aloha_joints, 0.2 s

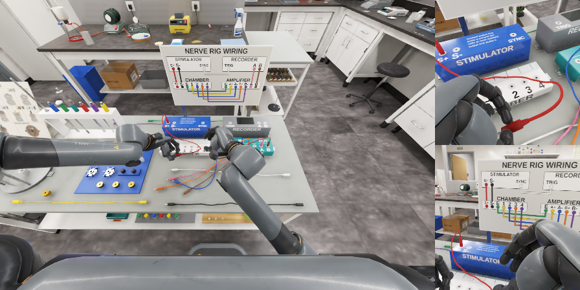R joints -2 12 -42 127 -11 -55 62, 491 38 212, 28 61 -75, 96 -9 28, 27, tips 17 25 123, 25 69 125, 6 69 125, -13 40 67. L joints 73 82 -108 121 57 -20 83, 502 183 103, -26 -45 -85, -96 3 28, 0, tips 17 -34 107, 25 -55 109, 6 -45 64, -14 -42 57. Torso joints 715. Base. Head 0 52. Camera 126 0 662, 62 0 -79, 0 -100 0
[1.282, 1.428, -1.892, 2.110, 0.997, -0.358, 1.454, 0.00, 0.017, -0.034, 0.107, 0.025, -0.055, 0.109, 0.006, -0.045, 0.064, -0.014, -0.042, 0.057, -0.030, 0.214, -0.740, 2.212, -0.200, -0.961, 1.082, 0.29, 0.017, 0.025, 0.123, 0.025, 0.069, 0.125, 0.006, 0.069, 0.125, -0.013, 0.040, 0.067, 0.715, 0.000, 0.000, 0.000, 0.000, 0.907]

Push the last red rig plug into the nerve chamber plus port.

[1.395, 1.408, -1.948, 2.095, 1.414, -0.343, 1.247, 0.00, 0.019, -0.044, 0.103, 0.024, -0.045, 0.103, 0.006, -0.045, 0.064, -0.013, -0.042, 0.057, -0.011, 0.222, -0.767, 2.189, -0.227, -0.953, 1.126, 0.29, 0.017, 0.024, 0.123, 0.025, 0.068, 0.125, 0.006, 0.069, 0.124, -0.013, 0.040, 0.067, 0.715, 0.000, 0.000, 0.000, 0.000, 0.907]
